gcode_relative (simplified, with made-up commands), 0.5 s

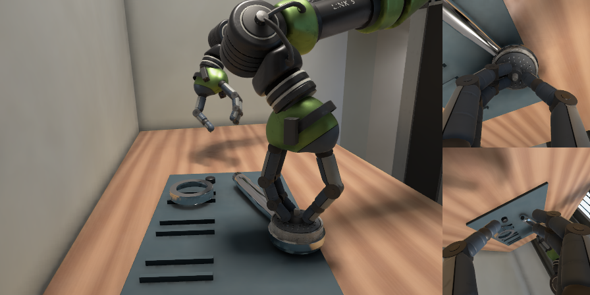R 530 -4 112, -10 63 -77, -88 31 36, 45, tips 0 -31 145, 12 31 147, -12 31 147. L 500 368 60, 1 2 -100, -72 70 1, 13, tips 0 16 146, 12 -14 147, -12 -14 147. Camera 671 728 268, -18 -94 -29, -98 19 -4

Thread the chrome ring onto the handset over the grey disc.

T1 G91 G1 X0.0 Y0.0 Z0.0 A0.0 B0.0 C0.0 S45.1
T2 G91 G1 X0.0 Y0.0 Z0.0 A0.0 B0.0 C0.0 S22.3
T2 M100 (thumb) 0.0 4.4 0.2
T2 M100 (index) 0.0 -3.6 0.2
T2 M100 (middle) 0.0 -4.6 0.2
